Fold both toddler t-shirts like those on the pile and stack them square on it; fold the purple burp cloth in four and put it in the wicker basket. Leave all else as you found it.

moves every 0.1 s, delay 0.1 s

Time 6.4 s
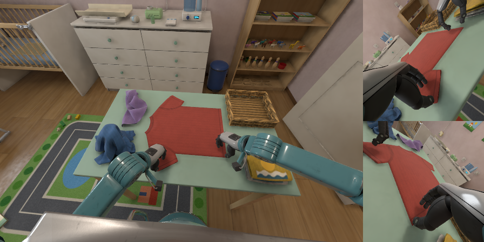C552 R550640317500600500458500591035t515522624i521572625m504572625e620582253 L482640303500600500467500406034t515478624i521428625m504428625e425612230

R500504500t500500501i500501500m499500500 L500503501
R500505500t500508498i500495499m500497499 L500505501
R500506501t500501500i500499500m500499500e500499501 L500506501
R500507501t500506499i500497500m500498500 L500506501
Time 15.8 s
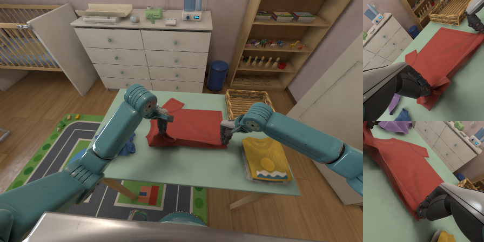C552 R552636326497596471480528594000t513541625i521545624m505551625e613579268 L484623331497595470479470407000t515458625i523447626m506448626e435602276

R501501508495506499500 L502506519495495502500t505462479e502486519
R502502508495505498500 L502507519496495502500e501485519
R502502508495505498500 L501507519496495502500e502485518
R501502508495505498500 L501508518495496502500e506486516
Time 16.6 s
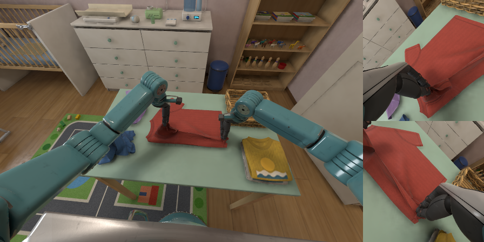C552 R553637333496590456497544590000t513542625i521545624m505551625e604578276 L486629346495590456493456411000t515458625i523447626m507448626e438590291

R501504507496505498500 L501512516496497501500
R501505506496504498500 L502513515497497501500
R501505505496504498500 L501512512497498502500
R501505505497503498500 L501511510497498502500
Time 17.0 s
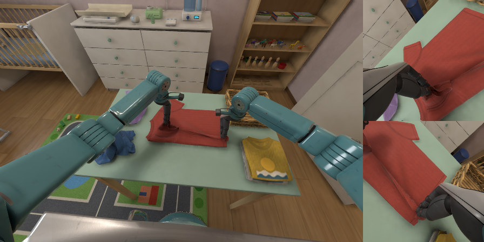C552 R553639335495587450504550587000t513542624i521545624m505551625e600578280 L486634353495587450498450413000t515458625i523447626m507448626e443584297

R501504504498502499500 L500509508498498501500
R501502502498502499500 L500506505
R500501501 L500503503
L500501501
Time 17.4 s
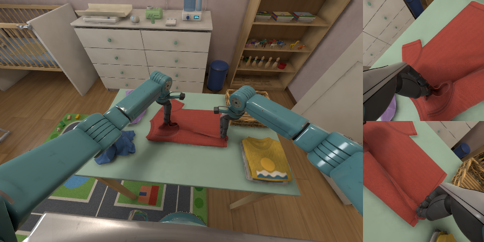C552 R554640336495585447508553585000t513542624i521545624m505551625e597577282 L486637355495585448501448415000t515458625i522447626m506449626e449580299

hold
hold
L500500500
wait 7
L500500500499500501500
hold
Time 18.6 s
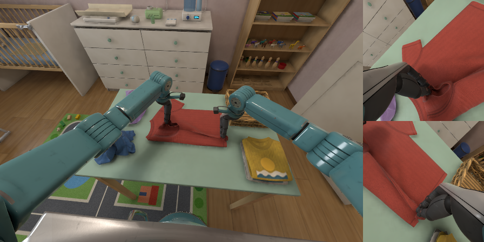C552 R554640336495585447508553585000t513542624i521545624m505551625e596577282 L486638355495585448501448415000t516458625i522447626m507448626e449580299

L500500500500500500500
hold
hold
hold
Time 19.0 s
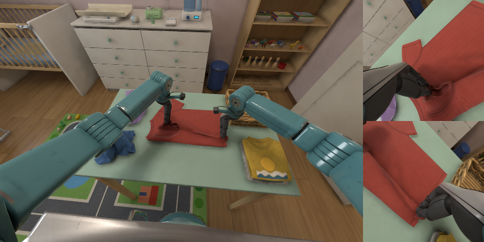C552 R554640336495585448508553585000t513542624i521545624m505551625e596577282 L486638355495585447501447415000t516458625i522447626m507448626e449580299

hold
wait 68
R500502501 L501503502
R501503501 L501506504
R501504501 L501508505
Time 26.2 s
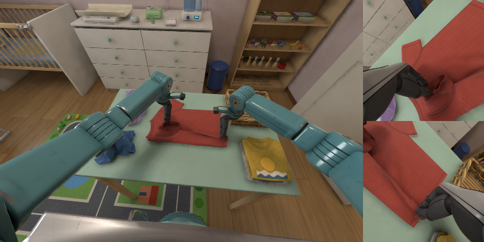C552 R554641337495585448508553585000t513542624i521545624m505551625e596578282 L486638356495585447501447415000t515457625i522447626m507448626e450580299

R500504501 L501507505
L500504503
hold
R500500500 L500500500
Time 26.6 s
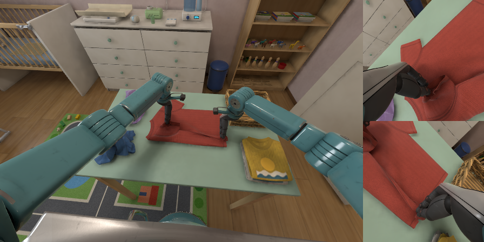C552 R554642337495585447508553585000t513542624i521544624m505551625e596578282 L487641358495585447501447415000t515457625i522447626m507448626e452578300

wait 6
R500500501t507537480i497481489 L500500501t505464480i496526487m498514492
Rt505524488i499492495m500495496 L500500502t503477489i497514493m498506495
R500499502t503499498i501510501m499509499 L501499502t501502497i499494499m498491498
R501499502t502482501i500522503m499516500 L501499502t499519500i499484500m497483499
R500499502t501478501i498521502m500516500 L500499502t501523500i501480500m499482500
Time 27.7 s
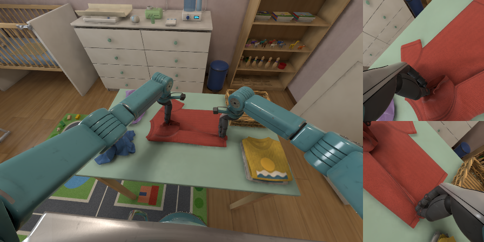C552 R554642338495585448508553585000t514543623i524549624m504556624e595578282 L487641358495585447501447415000t515457623i521443626m505444625e453577300

R500500502t501482501i498515501 L500500502i500485499m499486500
R500500502t500494499m500504500 L500500502t500508500i500495499m499495500
R501500502t500499500i499504500 L500499502t500501500i500501499
Rt500501500m500499500 L500499502i500502500
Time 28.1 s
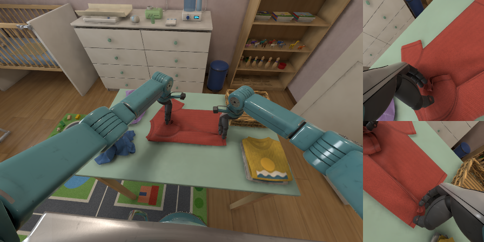C552 R554641338495585447508553585030t515524624i522567626m504570625e595578283 L487640359495585447501447415036t515479624i521427625m504428625e454576301

R500499502i499502499 L500500502
hold
Ri499501500
Ri500500501
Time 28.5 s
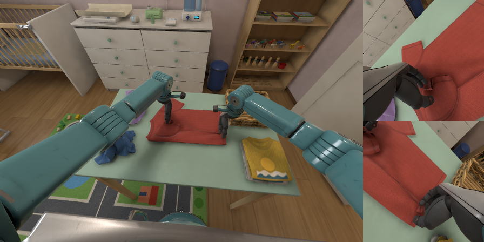C552 R554641339495585447508553585030t515525624i521569626m504569625e594577283 L487640360495585447501447415034t515478624i521429625m504429625e455575301

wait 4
R500498501501500500500 L500497502501500500500
R500495503502500500500 L501494504502500500500
R501491506504500500500 L501491507504500499500
R501488508505500500500 L501488509505500499500
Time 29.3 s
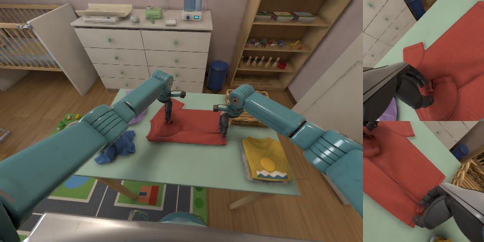C552 R554640340495586449508551586029t515525624i521569626m504569625e595577283 L487639361495586449501449414034t515478624i521429625m504429625e455575301

R499487510506500499500 L500487511506500500500
R499486511508500499500 L501486512508499500500
R499486511510500499500 L501487511510499499500
R500487511512500499500 L501488510512498499500
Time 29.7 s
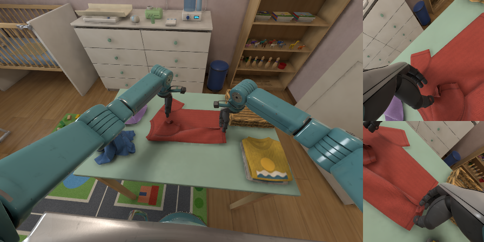C552 R554634345496591459509541591029t515525624i521569626m504569625e596575283 L488633366496591459501459409034t515478624i521429625m504429625e452575302

R499489510512500499500i500500499e509496497 L501490510513498499500
R499490510512500499500 L502491510513498499500
R500491509512500499500 L501493509511498500500
R499493508510500499500 L501494508510499500500
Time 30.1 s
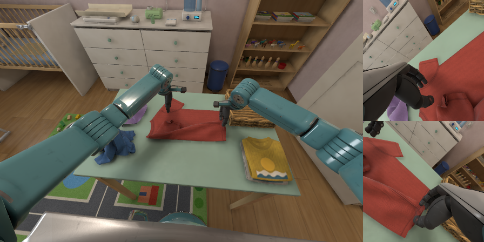C552 R554630350497597476509524597029t515525624i521569625m504569625e600574282 L488629371498597476503476403034t515478624i521429625m504429625e447579300

R499496506507500500500 L500496506507499500500
R500497504505500500500 L500498504505499500500
hold
R500500501
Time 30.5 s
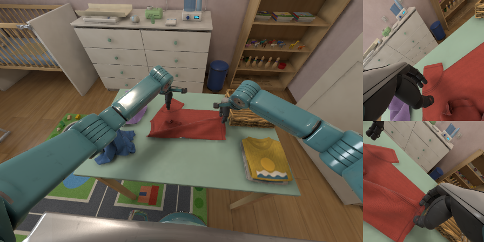C552 R554628353498599486509514599029t515525624i521569625m504569625e601574281 L488628374498599486505486401034t515478624i521429625m504429625e445581299

hold
L500500501
hold
hold
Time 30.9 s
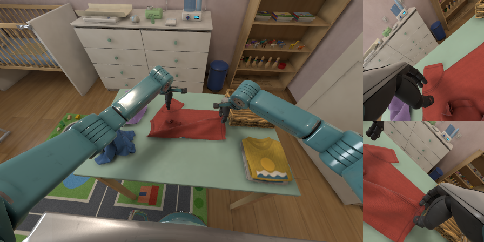C552 R553628353498599486509514599029t515525624i521569625m504569625e601575281 L488628374498599486505486401034t515478624i521429625m504429625e445581299

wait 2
R500499497501500500500
R500497493
R500496488
R499495485501500499500
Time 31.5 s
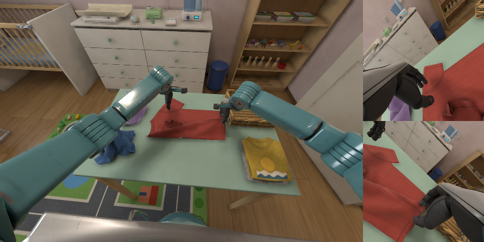C552 R553627351498599487509513599029t515525624i521569625m504569625e602575280 L488628374498599486505486401034t515478624i521429625m504429625e445581299

R499496481
R499496479501500500500
R500497478501500500500
R499498478502500499500
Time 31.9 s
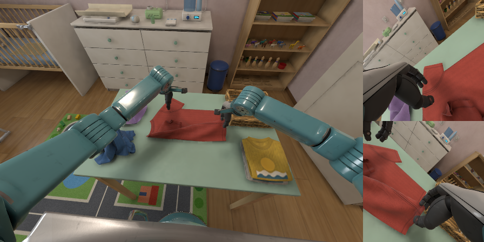C552 R553625344499599488509512599029t515525624i521569625m504569625e607575276 L488628374498599486505486401034t515478624i521429625m504429625e445581299

R499500477502500499500
R499501478502500500500e511500489
R499503478502500500500
R500504478502500500500
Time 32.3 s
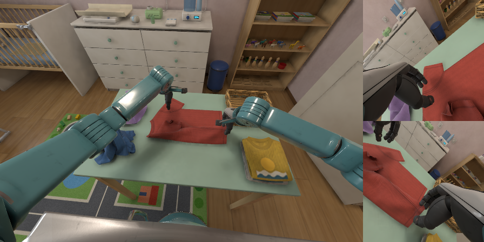C552 R553625334500600492509508599029t515525624i521569625m504569625e611576271 L488628374498599486505486401034t515478624i521429625m504429625e445581299

R499505477502500500500
R499506477502500500500
R499507478502500500500
R500507479502500500500
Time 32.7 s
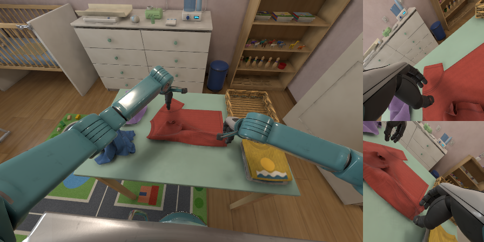C552 R552627325500600496509504599029t515525624i521569625m504569625e614578266 L488628374498599486505486401034t515478624i521429625m504429625e445581299

R499508479502500499500
R499508480502500499500
R499508482
R499508484501500500500
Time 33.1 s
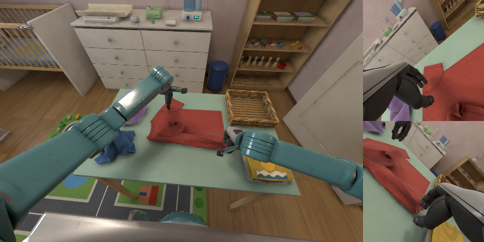C552 R552630316500600499509501600029t515525624i521569625m504569625e616581260 L488628374498599486505486401034t515478624i521429625m504429625e445581299

R500507488
R500505492e502500497
R500503496500500500500e502499500
hold
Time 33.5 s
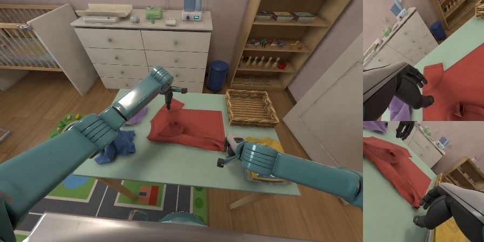C552 R552633310500600500509500600029t515525624i521569625m504569625e617582257 L488628374498599486505486401034t515478624i521429625m504429625e445581299

hold
hold
hold
R499500503
R499500506
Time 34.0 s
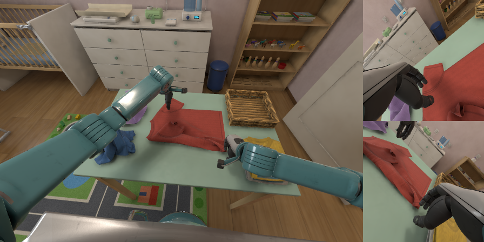C552 R552633310500600500509500600029t515525624i521569625m504569625e618582257 L488627374498599486505486401034t515478624i521429625m504429625e445581299

R499501510
R499502512
R499503514
R499505514
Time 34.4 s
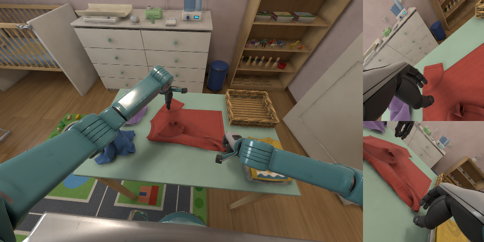C552 R551634315500600500510500600029t515525624i521569625m504569625e616582259 L488627374498599486505486401034t515478624i521429625m504429625e445581299

R499506513
R499507511
R499507508
R499508506
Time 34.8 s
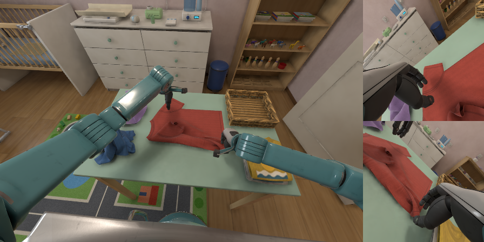C552 R551637320500600500510500600029t515525624i521569625m504569625e614583261 L488627374498599486505486401034t515478624i521429625m504429625e445581299

R500510504
R500512503
R500512502
R500511501
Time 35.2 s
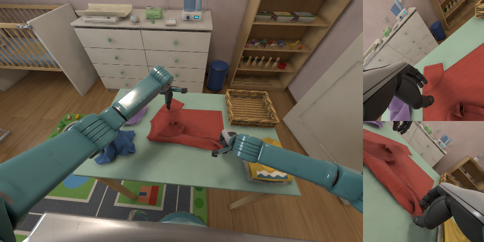C552 R551641322500600500509500600029t515525624i521569625m504569625e613584261 L488627374498599486505486401034t515478624i521429625m504429625e445581299

R499509500
R499506500
R500503500
hold
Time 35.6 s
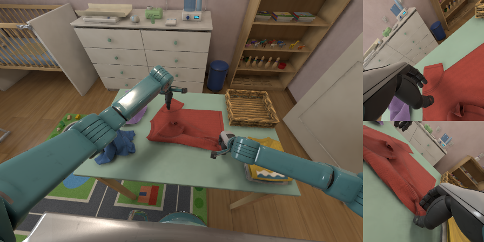C552 R551644322500600500510500600029t515525624i521569625m504569625e612586261 L488627374498599486505486401034t515478624i521429625m504429625e445581299

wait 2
Rt500502500i500499500m500498500
Rt500504500i500497500m500496500
Rt500504500m500496500
Rt500504500i500497500m500496500
Rt500504500i500497500m500496500
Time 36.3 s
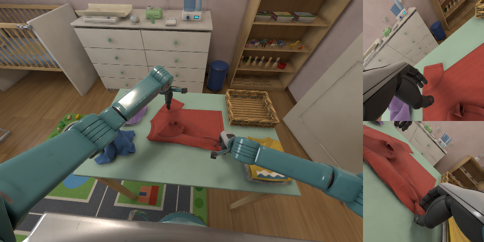C552 R551645322500600500509500600024t516528624i521567625m504566625e612586261 L488627374498599486505486401034t515478624i521429625m504429625e445581299

Rm500496500
Rt499503500i500497500m500496500
Rt499503500i500497500m500495500
Rt500504500i500497500
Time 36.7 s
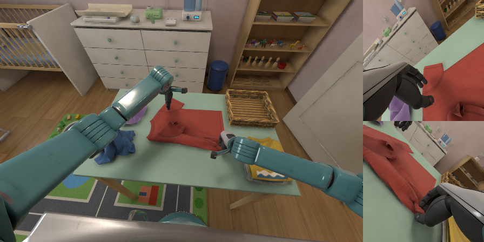C552 R551644322500600500509500600016t516532624i521564625m504561625e612586261 L488627374498599486505486401034t515478624i521429625m504429625e445581299

Rt500504500i500497500m500495500
Rt500504500i500497500m500495500
Rt500504500i500497500m500495500
Rt500504500i500497500m500495500
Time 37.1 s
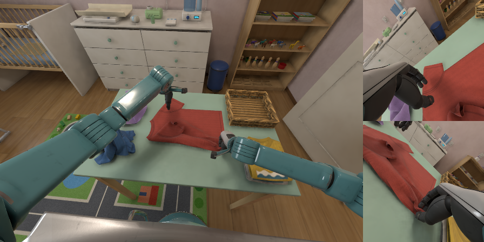C552 R551644322500600500509500600007t515536624i521560625m504555625e612586261 L488627374498599486505486401034t515478624i521429625m504429625e445581299

Rt500504500i500496500m500495500
Rt500504500m500495500
Rt500505500i500496501m500495500
Rt500507499i500496500
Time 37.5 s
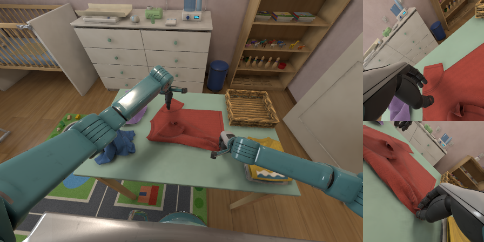C552 R551644322500600500509500600000t515538625i521557625m504551626e612586261 L488627374498599486505486401034t515478624i521429625m504429625e445581299

Rt500508499i500494500
Rt500503499i500493499
Ri500492498
Rt500509497i500494498m500494497
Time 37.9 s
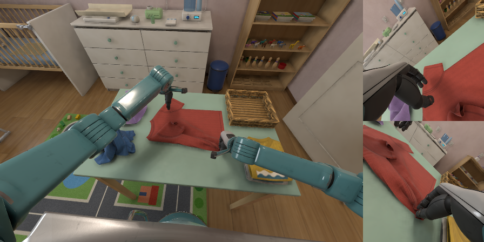C552 R551644322500600500509500600000t515539626i521554627m504551627e612586261 L488627374498599486505486401034t515478624i521429625m504429625e445581299

Rt501516495i499492497m501493496
Rt501522492i498489495m501492495
hold
Ri499488495
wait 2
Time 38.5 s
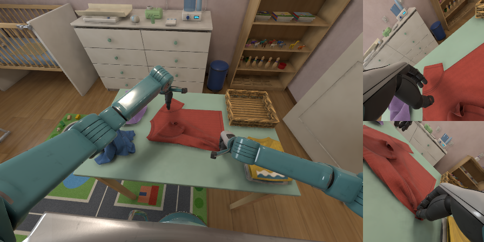C552 R551644322500600500509500600000t515539625i521552626m504549626e612586261 L488627374498599486505486401034t515478624i521429625m504429625e445581299

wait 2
R500498501499500501500
R501496503498500501500e501494506
R501493505496500500500
R501492506494500500500
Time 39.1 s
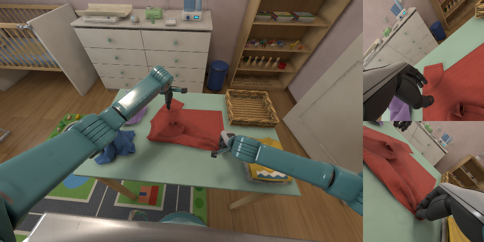C552 R551644322500600499510501600000t515539625i522552626m504549626e612585262 L488627374498599486505486401034t515478624i521429625m504429625e445581299

R502492508493500501500
R502492510492500501500
R502494512491500501500
R502498513490500501500
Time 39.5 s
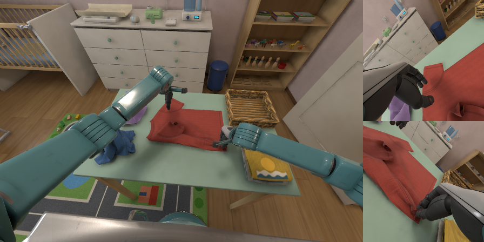C552 R551640325499599489509511599000t515540625i522552626m504549626e611582266 L488627374498599486505486401034t515478624i521429625m504429625e445581299

R502499514490500501500
R503499514489500501500
R502501514489500501500
R502502514491500501500
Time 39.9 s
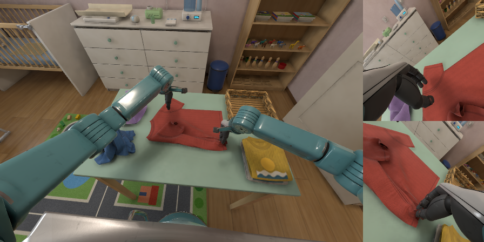C552 R552640330497596473509527596000t515540625i522552626m504549626e608579272 L488627374498599486505486401034t515478624i521429625m504429625e445581299

R502504512492500500500
R501506509493500500500
R501505507495500500500
R501504504497500500500
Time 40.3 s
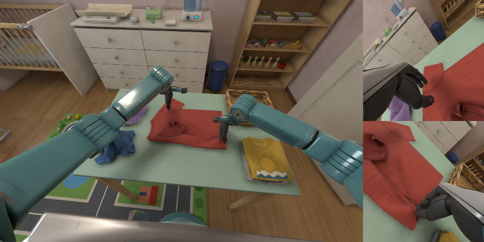C552 R553641335496592461509539591000t515540625i522552626m504549626e602578277 L488627374498599486505486401034t515478624i521429625m504429625e445581299

R500502502
hold
hold
hold
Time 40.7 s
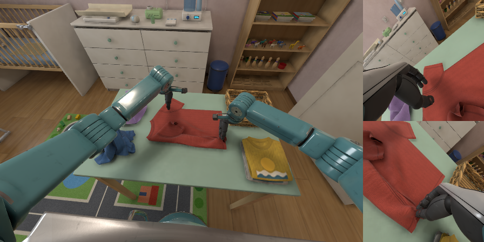C552 R553642336496591458509542590000t515540625i522552626m504549626e600578279 L488627374498599486505486401034t515478624i521429625m504429625e445581299

hold
R501500501
R501500502501500500500
R501499505503500500500
R501499506504500500500
R501499506504500500500
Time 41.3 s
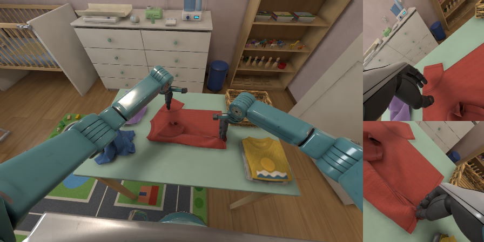C552 R554642337496592460509540591000t515540625i522552626m504549626e601578279 L488627374498599486505486401034t515478624i521429625m504429625e445581299

R501499506504500500500
R501500505503500500500
R500500504502500500500
hold
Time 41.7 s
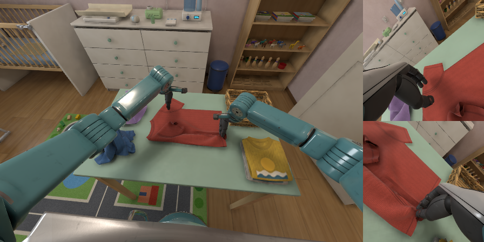C552 R554641340496594465509535593000t515540625i522552626m504549626e601578278 L488627374498599486505486401034t515478624i521429625m504429625e445581299

hold
hold
Rt500498499i499504501m501504500
hold
Rm500504500
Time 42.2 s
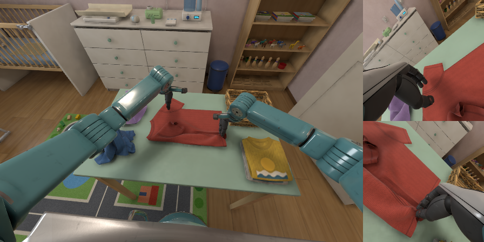C552 R554641340496594466509534594000t515539625i522553626m504551626e601578278 L488627374498599486505486401034t515478624i521429625m504429625e445581299

Rt499495500i499504501m500504500
Rt499494500i499504501m500504500
Rt499493500m500504500
Rt499492500i499504501m500504500
